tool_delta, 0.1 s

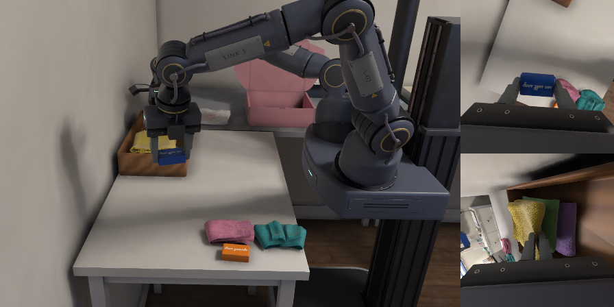R -217 504 1236, 0 69 -72, -1 72 69, 6. L -117 400 842, -9 96 26, 94 0 33, 59. Base. Camera 1371, 1 42 91, 100 -3 0

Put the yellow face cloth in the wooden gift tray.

R501508499503500500498 L500500500500500500497 B500500500
